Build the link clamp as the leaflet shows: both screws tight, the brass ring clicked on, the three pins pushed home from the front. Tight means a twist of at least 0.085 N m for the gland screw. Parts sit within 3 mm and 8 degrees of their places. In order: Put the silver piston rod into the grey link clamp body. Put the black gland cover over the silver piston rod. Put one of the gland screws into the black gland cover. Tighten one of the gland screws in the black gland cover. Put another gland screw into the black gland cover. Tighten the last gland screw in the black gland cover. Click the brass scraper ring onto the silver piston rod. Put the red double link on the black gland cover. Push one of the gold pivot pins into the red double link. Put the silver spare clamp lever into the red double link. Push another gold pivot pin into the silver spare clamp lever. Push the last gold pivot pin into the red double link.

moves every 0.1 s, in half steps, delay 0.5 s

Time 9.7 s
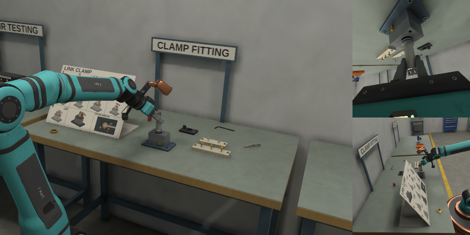C520 R488629594564566539448500585023

R497492497
R497482497
R497480497
hold
hold
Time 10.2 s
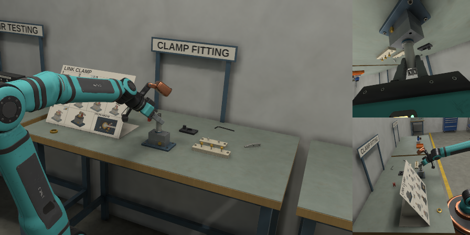C520 R489630594564566539448500585023

hold
hold
R500498500
R500500500501500498500
R500502500
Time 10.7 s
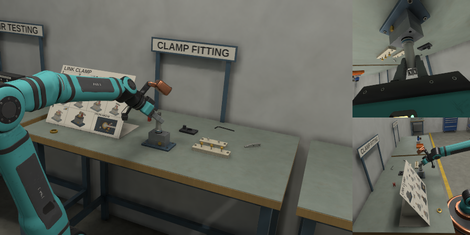C520 R488629594564566539448500585023

R499504497
R499506497
R499508497
hold
hold
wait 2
